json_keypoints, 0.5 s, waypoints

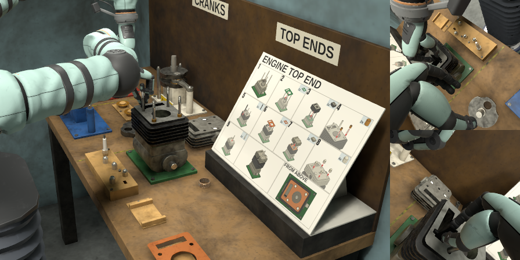R 524 163 963, 8 0 -100, 100 -6 8, 0, tips 13 31 104, 14 45 106, 5 38 53. L 517 305 1032, -2 44 -90, 2 90 44, 48, tips 13 -9 105, 20 -70 105, 5 -70 105. Base. Camera 71 -991 1477, 42 79 -44, 89 -46 2
{"right": {"points": [515.0, 163.5, 1082.8, 514.5, 163.9, 962.4, 534.4, 162.8, 964.0], "thumb": [12.6, 31.0, 104.1], "index": [13.7, 45.0, 105.6], "middle": [5.3, 38.0, 52.6]}, "left": {"points": [519.2, 252.4, 1139.7, 518.0, 335.7, 1046.9, 516.4, 274.7, 1017.0], "thumb": [12.6, -9.2, 104.7], "index": [20.0, -69.6, 105.5], "middle": [5.3, -69.8, 105.2]}, "base": [0.0, 0.0, 0.000]}

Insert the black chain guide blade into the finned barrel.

{"right": {"points": [514.5, 163.6, 1078.0, 513.9, 164.0, 957.6, 533.8, 162.9, 959.2], "thumb": [13.1, 33.5, 103.6], "index": [14.2, 42.5, 105.1], "middle": [5.3, 38.0, 52.5]}, "left": {"points": [519.3, 252.2, 1139.7, 518.1, 335.6, 1046.9, 516.5, 274.5, 1017.0], "thumb": [12.3, -8.8, 105.0], "index": [20.0, -69.4, 105.5], "middle": [5.5, -69.5, 105.2]}, "base": [0.0, -0.2, 0.000]}
